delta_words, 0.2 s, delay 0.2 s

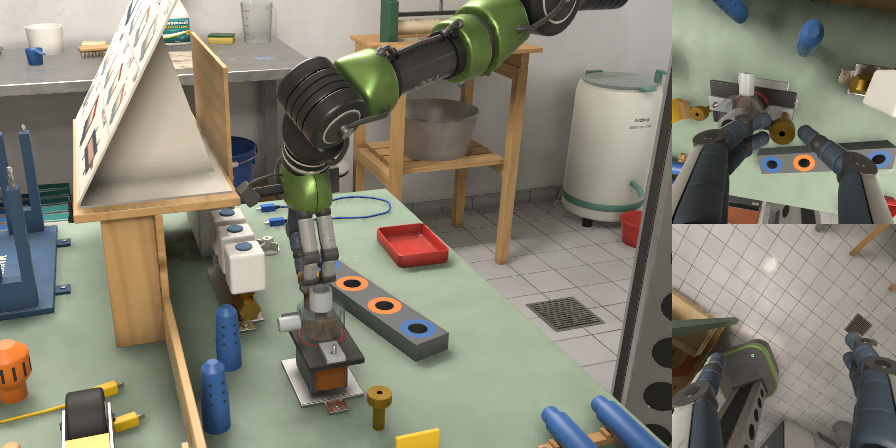R 332 376 1798, -13 99 11, 51 -3 86, 126, tips 0 -75 146, 12 74 147, -12 74 147. L -32 424 839, 3 100 -7, -35 8 93, 29, tips 0 24 146, 12 -22 147, -12 -23 146. Base. Camera 548, 0 39 92, 100 -1 0

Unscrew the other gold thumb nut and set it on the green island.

R right 0 tipaway 0 L up 1 away 1 tipaway 0 close 11t500494500i500506500m500505500 B500500500
